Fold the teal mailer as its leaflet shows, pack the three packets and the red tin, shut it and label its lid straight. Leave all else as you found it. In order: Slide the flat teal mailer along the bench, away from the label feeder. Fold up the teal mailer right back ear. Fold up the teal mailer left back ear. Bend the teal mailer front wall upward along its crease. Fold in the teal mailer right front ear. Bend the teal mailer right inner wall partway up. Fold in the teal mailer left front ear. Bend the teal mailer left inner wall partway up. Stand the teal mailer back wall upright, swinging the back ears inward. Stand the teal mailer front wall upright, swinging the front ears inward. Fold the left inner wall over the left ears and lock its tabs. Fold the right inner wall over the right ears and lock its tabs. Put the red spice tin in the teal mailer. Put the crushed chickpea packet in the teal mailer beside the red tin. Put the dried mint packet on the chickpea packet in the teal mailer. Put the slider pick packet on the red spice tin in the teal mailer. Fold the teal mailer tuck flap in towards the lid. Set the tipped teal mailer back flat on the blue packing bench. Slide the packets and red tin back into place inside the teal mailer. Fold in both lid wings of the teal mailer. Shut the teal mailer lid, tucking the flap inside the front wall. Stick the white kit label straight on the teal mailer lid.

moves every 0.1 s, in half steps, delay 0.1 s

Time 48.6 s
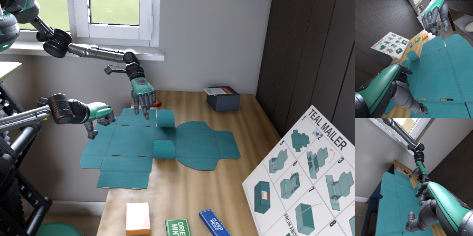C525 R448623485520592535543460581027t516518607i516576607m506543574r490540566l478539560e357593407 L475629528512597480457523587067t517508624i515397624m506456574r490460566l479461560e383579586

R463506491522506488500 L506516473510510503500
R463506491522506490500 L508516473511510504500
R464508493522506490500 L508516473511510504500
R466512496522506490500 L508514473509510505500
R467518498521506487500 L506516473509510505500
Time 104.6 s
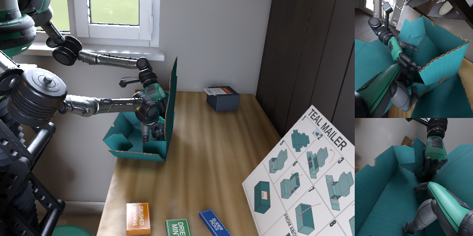C525 R487639495501600503526497596096t513492623i523606624m507604626r490540566l479539560e433565407 L492634527542591492495511599000t518464607i519450607m506455562r490457556l478458551e395584577

R500504500m499502500
Rt503501501
Rt503501501m499502500
Rm499502499
hold
hold
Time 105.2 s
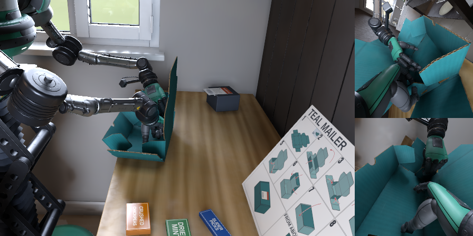C525 R487640495501600503526497596096t516491623i523606624m506606626r490540566l479539560e433565407 L492634527542591492495511599000t518464607i519450607m506455562r490457556l478458551e395584577

Rt502500500
Rm501500500
hold
Rl500499500
hold
Rt501501499m500499500
hold
Rt501501500
Rt503501501l500501500
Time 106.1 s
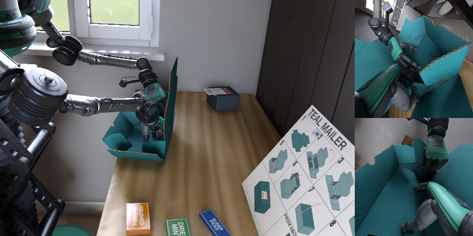C525 R487640495501600502526497596096t516491623i523606624m506607625r490540566l479538560e433565407 L493634527542591492495511599000t518464607i519450607m506455562r490457556l478458551e395584577

Rt503502501
Rt501502501
hold
Rl501500500
Rt500501500m500500501
hold
Rt499501500
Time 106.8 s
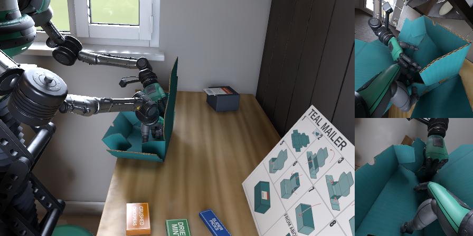C525 R487640495501600502527497596096t517491623i523606624m506606625r490540566l479539560e433565407 L492634527542591492495511599000t518464607i519450607m506455562r490457556l478458551e395584577

hold
hold
hold
hold
Rt499502500m500501500
hold
Rt498502500
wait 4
Rm500501499
hold
hold
R497476495t498508503i500494501m500497500
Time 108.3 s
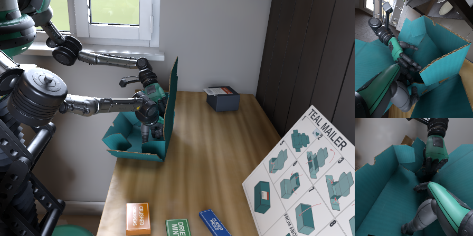C525 R487640495501600502527497596096t516491623i523606624m506607625r490540566l479539560e433565407 L492634527542591492495511599000t518464607i519450607m506455562r490457556l478458551e395584577

R494450492t499515503i500487502m500491501
R494434492t500517501i500484501m500487500
R492436493t501510499i500487500m500487500
R488436492501500502500t500506499i500489500m500488500
R485438489503498503500t500508500i500488500m500488500
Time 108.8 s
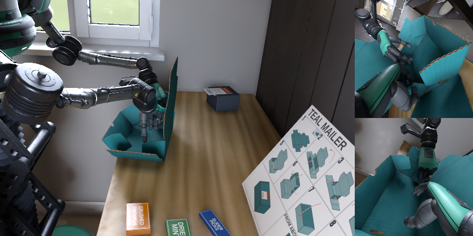C525 R485627493501600503527497596067t515508624i523588625m506593625r490540566l479539560e433561401 L492634527542591492495511599000t518464607i519450607m506455562r490457556l478458551e395584577

R476446484508496507500t500513500i500488500m500488500
R467456479512494510500i500488500m500488500e485484460
R461468476515494513500t500510500i500495500m500488500
R461476476517494514500t500502500i500495500m500489500
R460482475516492515500t500502500i500496500m500495500
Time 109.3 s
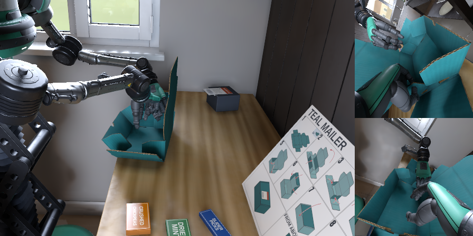C525 R477615488494599512524490597036t515522624i523573625m506574625r490540566l479539560e430557391 L492634527542591492495511599000t518464607i519450607m506455562r490457556l478458551e395584577

R460484475516492515500t501506498i500496499m500497499
R460484475516492515500t502525493i499488497m500490496r500501498l500500498
R460486475517492514500t500499500i500499500m500499500r500500501l500499500
R460488473517492514500t501510498i500494499m500494499r500500499l500500499
R463494470517494514500t499488503i501506501m500505502r500500501l500500501
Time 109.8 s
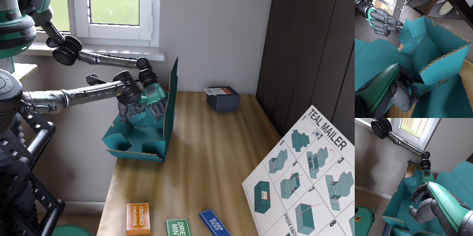C525 R466610482481595526519478596017t516533622i523565624m506566624r490540565l479539559e422558383 L492634527542591492495511599000t518464607i519450607m506455562r490457556l478458551e395584577

R478514464512496510500i501504501
R491532462505496506500t499491502
R500528473i500502501
hold
hold
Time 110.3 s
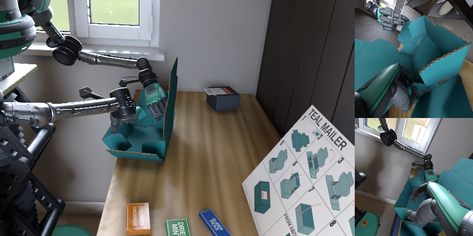C525 R461614475474591531517472595029t515525624i524569626m506569625r490540566l478539560e415560378 L492634527542591492495511599000t518464607i519450607m506455562r490457556l478458551e395584577

hold
hold
hold
Re493514504
Re483532509
Re476544516
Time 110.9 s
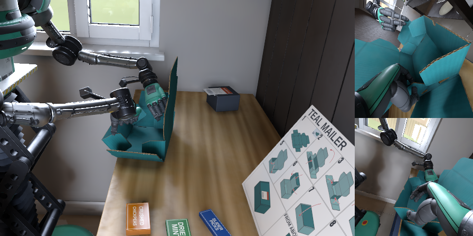C525 R461614475474592531517473595030t515524624i524570626m506569625r490540566l478539560e415561378 L492634527542591492495511599000t518464607i519450607m506455562r490457556l478458551e395584577

Re473546519
Re474546523
R501500502e473548527
Re473548534
Re472546535
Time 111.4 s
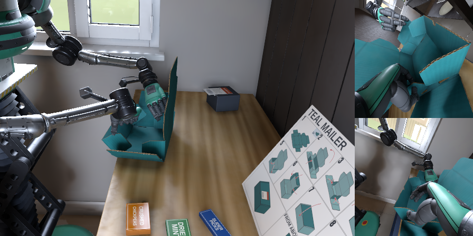C525 R461614475474591531517472595030t515524624i524569626m506569625r490540566l478539560e408572384 L492634527542591492495511599000t518464607i519450607m506455562r490457556l478458551e395584577

hold
hold
hold
R504518499
R507534498500502500500
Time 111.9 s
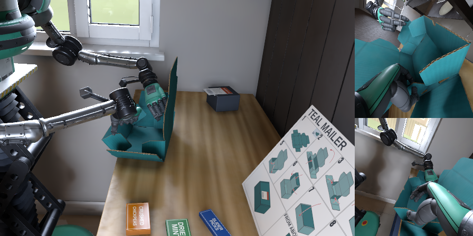C525 R461614475474591531517473595030t515524624i524569626m506569625r490540566l478539560e405578388 L492634527542591492495511599000t518464607i519450607m506455562r490457556l478458551e395584577

R508544500
R508540500500504500500
R504526499
hold
hold
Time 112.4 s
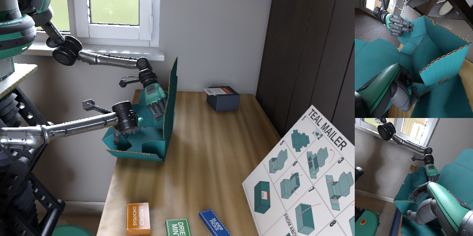C525 R463623475475591532519473594030t515524624i524569626m506569625r490540566l478539560e404580391 L492634527542591492495511599000t518464607i519450607m506455562r490457556l478458551e395584577

hold
Rt500505500i500494500m500496501
hold
Rt500505500i500494500m500495500
Rt500504500i500494500m500494500
Rt500504500i500494500m500494500
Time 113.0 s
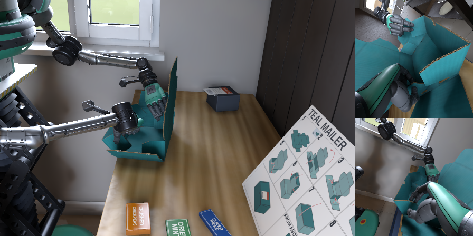C525 R463623475475591532519473594020t515529624i524563626m506565625r490540566l478539560e404580391 L492634527542591492495511599000t518464607i519450607m506455562r490457556l478458551e395584577

Rt500504500i500494500m500495500
Rt500504500i500493500m500494500
Rt500504500i500494500m500494500
Rt500504500i500493499m500494500
Rt500504500m500494499
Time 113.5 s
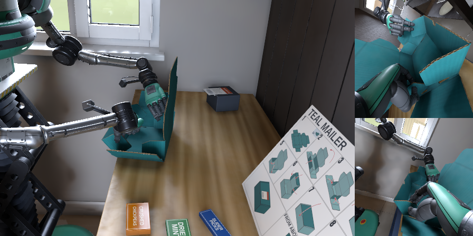C525 R463623475475591532519473594004t515535624i524554626m506556626r490540566l478539560e404580391 L492634527542591492495511599000t518464607i519450607m506455562r490457556l478458551e395584577

Rt500505500i500498500
Rt500504499i499497499m500499499
Rt501508497i498495498m500498498r500500498l500500498
Rt501511496i498493497m499496498r500500497l501500497
hold
Ri498492497m500496498r500500497l501501497
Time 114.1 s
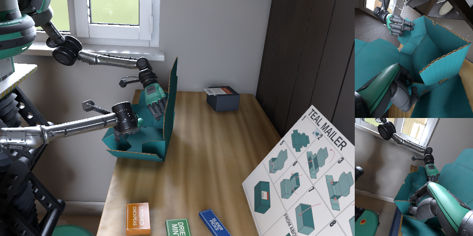C525 R463623475475591532519473594000t515538624i524552626m506552624r490540564l478539558e404580390 L492634527542591492495511599000t518464607i519450607m506455562r490457556l478458551e395584577

Rm500496498r500500497
Rt501511496l500500498
Rr500500497l500500498
R510502501
R528506504r500501497l500501498
R538512505
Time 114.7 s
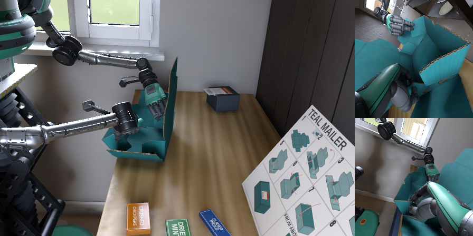C525 R464623475475591532519473594000t515538624i524552626m506551624r490540559l479540554e404580391 L492634527542591492495511599000t518464607i519450607m506455562r490457556l478458551e395584577

R541518502 Lt502481488
R540524500t500510497r500501498l500501498
R536528498
R526528497
R513524498r499502499
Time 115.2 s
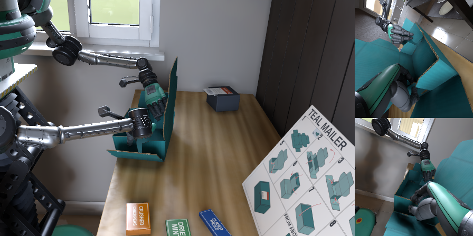C525 R472627475474591532519472594000t516538624i524552626m506552625r490542557l478541552e411581398 L492634527542591492495511599000t518463607i519450607m506455562r490457556l478458551e395584577

R502516499
hold
R496508499
hold
hold
L502508513501516502500
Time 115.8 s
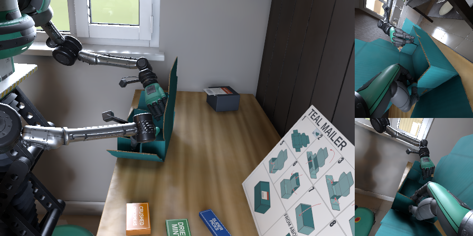C525 R475630475475591532519472594000t516539624i524552626m506552625r490543556l478542551e412581400 L492634527542591492495511599000t518463607i519450607m506455562r490457556l478458551e395584577

L501510523501528502500
R498508499t498509497m500494497 L502510521502522501500
hold
L503508505
hold
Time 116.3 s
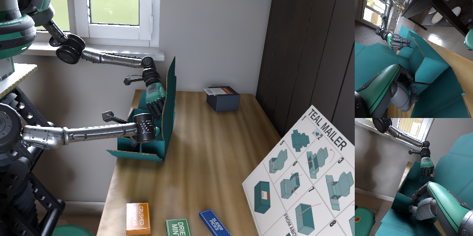C525 R475630475475591532519472594000t516539624i524552626m507552625r490543556l478542551e412581400 L492635529540591487509510599000t516463606i519449608m506455562r490457556l478458551e399582577

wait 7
Lt503487493i503512492
Lt501496498i501504498
Lt500501500i500499500
Lt500502500
Lt500503500i499498500
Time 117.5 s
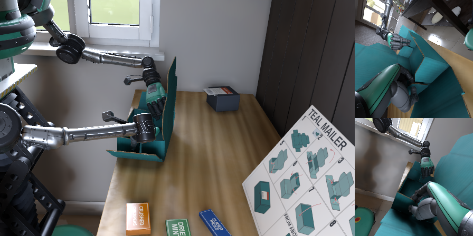C525 R475630475475591532519472594000t516539624i524552626m507552625r490543556l478542551e412581400 L492635530540591487509510599000t516464606i519449608m506455562r490457556l478458551e399582577

Lt500503500i499497500
Lt501506500i499491500m500500502r500501502l500501501
Lt500511500i498486500m500502507r500502504l500502504
Rt498508497 Lt500512500i498485500m500504509r500502507l501503504
Lt501508501m500501510l501501505
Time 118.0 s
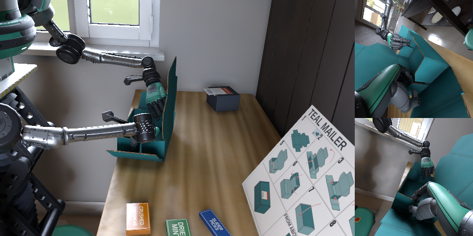C525 R475630475475591532519472594000t516539624i524552626m507552625r490543556l478542551e412581400 L492635530540591487509510599008t516470606i518440608m506455563r490458557l478459552e399582577

Lt501502501m500500509
Lt501499500i500498500m500499510r500500502l500500503
Lm499499510r500500502
Lm499498511r500500502l500500502
L503506505m499498511r500500502
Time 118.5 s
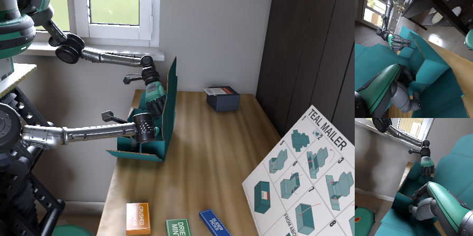C525 R475630475475591532519472594000t516539624i524552626m507552625r490543556l478542551e412581400 L492634530540591487509510599018t517477606i517429608m506457573r490459564l478461558e398582578

L494470506m500498510l501500501
L483432514
L480408525m500500499
L479416533m500501493
L489448524m500501492
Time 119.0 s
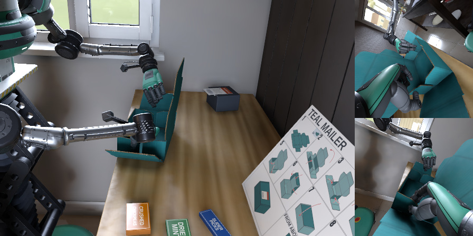C525 R475630475475591532519472594000t516539624i524552626m507552625r490543556l478542551e412581400 L488620533540591487509510599019t517477606i517429608m506455581r490459566l479461559e395579584

hold
hold
hold
hold
Rt497507498m499494496
L502500501e500510487
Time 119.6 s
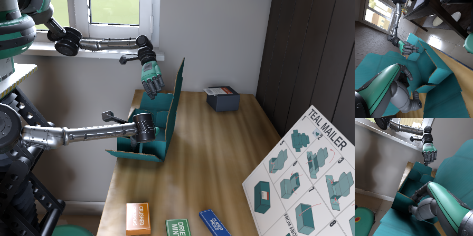C525 R475630475475591532519472594000t516539624i524552626m507552625r490543556l478542551e412581400 L487616535540591487509510599019t517477606i517429608m506456574r490459566l479461559e394577587

Le497528468
Le496538453
Le498540445
L502500501e499538441
Le501532444
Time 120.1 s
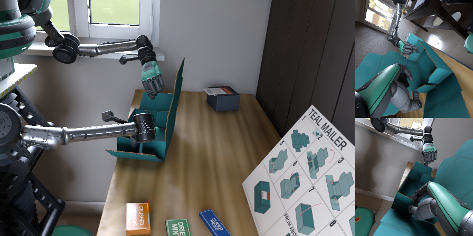C525 R475630475475591532519472594000t516538624i524552626m507552625r490543556l478542551e412581400 L487616535540591487509511599019t517477606i517429608m506456574r490459566l479461559e393584578

hold
hold
hold
hold
Lt500501502i500499503m500500501
Lt501506509i499491511m499499513r500502506l500501502
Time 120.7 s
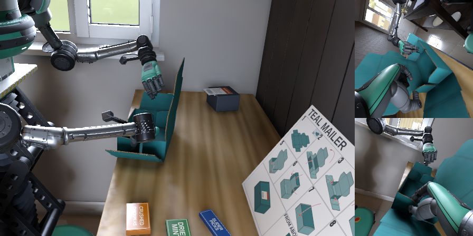C525 R475630475475591532519472594000t516538624i524552626m507552625r490543556l478542551e412581400 L487616536540591487509510599019t517477606i517429608m506456574r490459566l479461559e394588571

Lt501519517i501478517m498488534r499497529l501504514
Lt501529515i502470512m498457547r497470552l498489540
Lt498529508i505476505m499446537r496437548l494455546
Lt498517501m500452517r497437527l492433527
Lt497508499i502496499m500473502r500462505l492447505
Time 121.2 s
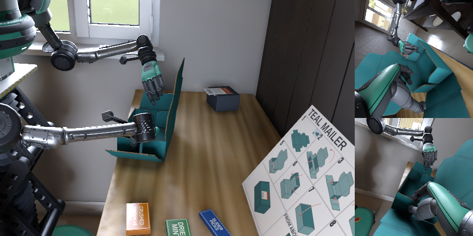C525 R475630475475591532519472594000t516538624i524552626m507552625r490543556l478542551e412581400 L488616536540591487509510599079t518504624i519398625m504422623r487435617l478452599e394588571

Lm500488499r501485498l499476495
Li500499500l501494497
Lm500498500l501497498
Li500501501m500501500r500500499l500497498
L496492511495492503500t500494501i500512501m500507500r500506500l500501501
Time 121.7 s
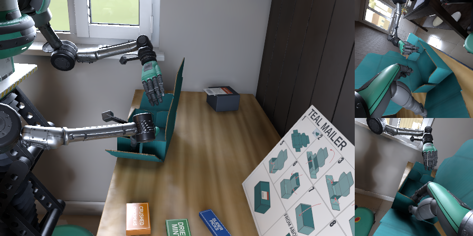C525 R475630475475591532519472594000t516538624i524552626m507552625r490543556l478542551e412581400 L488616536540591487509510599096t515512623i521394624m504394625r487394622l472399604e394588571

L491478529487482509500t500489501m500513500r500512500l500507504
L488470540481474513500t500488501i500511500m500513500r500513500e479506500
L489468543479470514500t500487500i500510500m500513500r500512500l500507503
L487468542479470514500t500495500i500506500m500505500r500505500l501508503
L487466542479470513500t500495500i500505500m500505500r500505500
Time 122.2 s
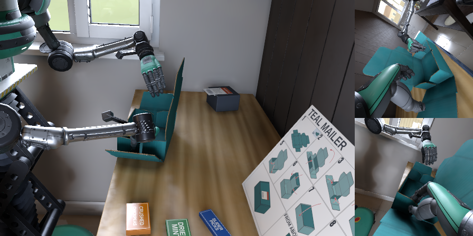C525 R475630475475591532519472594000t516538624i524552626m507552625r490543556l478542551e412581400 L485611543535592483491522597075t515499624i521409625m504409625r487408621l472404607e390589571

L487468544479472513500t500494500i500502500m500502500l500505502
L487468544479472513500t500484500i500507500m500504500r500503500
L487470544479470513500t500497500i500502500m500501500
L487470542479470514500t500503500i500499500
L490476547479472514500t500507500
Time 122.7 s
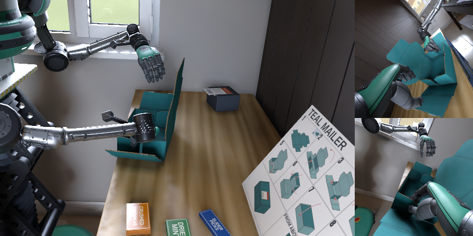C525 R475630475475591532519472594000t516538624i524552626m507552625r490543556l478542551e412581400 L481602554531591474463537585055t515486625i521417625m504415625r487413621l472411609e384590572

L493486558481472513500
L500514567484478510500
L512548571492488506500
L520576565
L520588556500498500500
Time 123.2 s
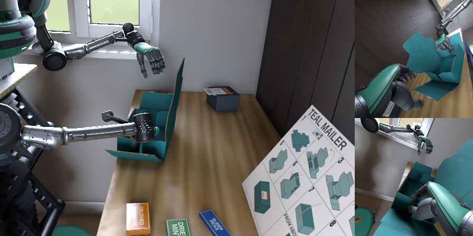C525 R475630475475591532519472594000t516538624i524552626m507552625r490543556l478542551e412581400 L480601567528590466443544570063t515492625i521414625m504414625r487413621l472411609e382589574

L514598538
L507602517
L504580501
L502538499
L500508500
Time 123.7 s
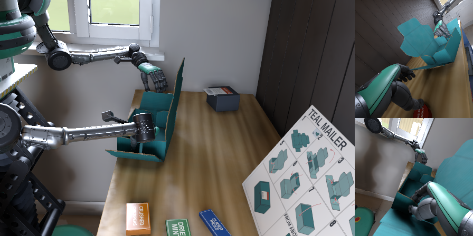C525 R475630475475591532519472594000t516538624i524552626m507552625r490543556l478542551e412581400 L483625577528590465442544569064t515492624i521414625m504414625r487413621l472411609e386589573

hold
hold
hold
hold
L501498498
hold
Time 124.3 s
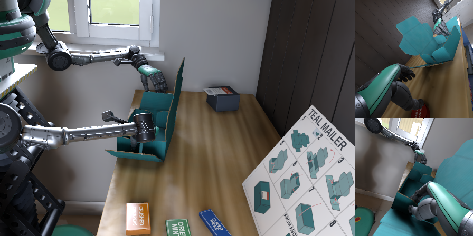C525 R475630475475591532519472594000t516538624i524552626m507552625r490543556l478542551e412581400 L483628577528590466442544569064t515492624i521414625m504414625r487413621l472411609e386589573

hold
L501502498
L497508482497504497500
L493510467494508492500
L496486453491518487500
L501458448490528484500
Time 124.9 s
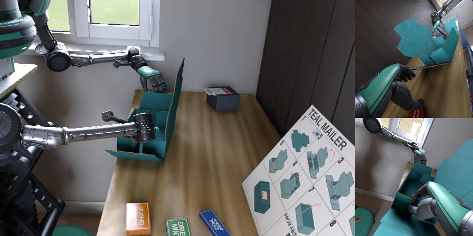C525 R475630475475591532519472594000t516538624i524552626m507552625r490543556l478542551e412581400 L482629573530588464445547569064t515492624i521414625m504414625r487413621l472411609e385590571

L504454451491530487500
L505466457494528492500
L504474459498526493500
L504476459498524493500
L503480457500524494500i501500500
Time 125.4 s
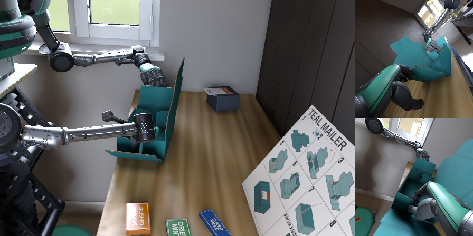C525 R475630475475591532519472594000t516538624i524552626m507552625r490543556l478542551e412581400 L482619561528583452468556577064t515492624i520414625m504414625r487413621l472411609e390589570

L503484455502524494500
L504486453502526494500
L504488453502526494500
R499510498 L504492453502522494500
R499512498 L503498455499520496500
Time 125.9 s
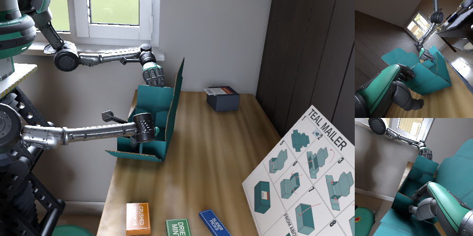C525 R475630475475591532519472594000t516538624i524552626m507552625r490543556l478542551e412581400 L483615550522582447487556582064t515493625i521414625m504414625r487413621l472411609e396588569

R499516498 L503502455499520496500
R499518498 L503506455497520495500
R499524498 L502520453489516496500
R499528498 L500534452479512500500i500498500
R499528498t500510497m499496499 L498542458477506501500i500498500
